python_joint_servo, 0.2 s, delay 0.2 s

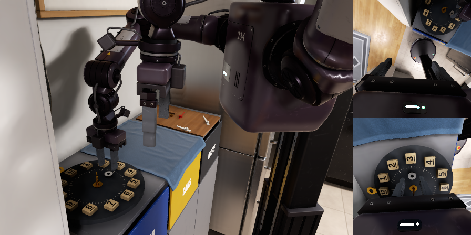R joints 93 27 -115 98 -67 -1 -77, 458 -107 80, 0 0 -100, -84 55 0, 38. L joints 148 46 -116 136 -74 40 160, 329 161 341, 0 0 -100, -28 -96 0, 110. Torso joints 870. Base. Camera 365 605 553, -14 -90 -40, -99 14 5
right.servo_j([1.628, 0.479, -2.000, 1.710, -1.166, -0.010, -1.346])
right.gripper.move(0.038)
left.servo_j([2.590, 0.799, -2.023, 2.375, -1.297, 0.692, 2.797])
left.gripper.move(0.110)
torso.move(0.870)
base.move(0.000, 0.000, 0.000)

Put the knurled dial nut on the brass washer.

right.servo_j([1.608, 0.473, -2.011, 1.694, -1.147, -0.024, -1.357])
left.servo_j([2.589, 0.799, -2.024, 2.374, -1.297, 0.692, 2.795])
